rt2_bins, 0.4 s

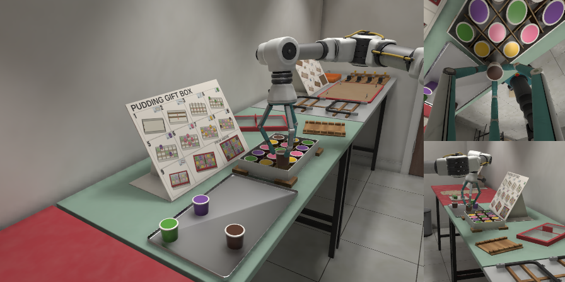R 486 -137 96, -9 12 -99, -97 -22 7, 40, tips 0 -26 199, 24 13 199, -22 13 199. Base. Camera 204 710 482, 50 -79 -37, -85 -52 -4

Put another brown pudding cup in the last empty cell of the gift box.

0 128 128 109 127 129 128 219 128 128 128 128 128 128 128 128 128 128 128 128
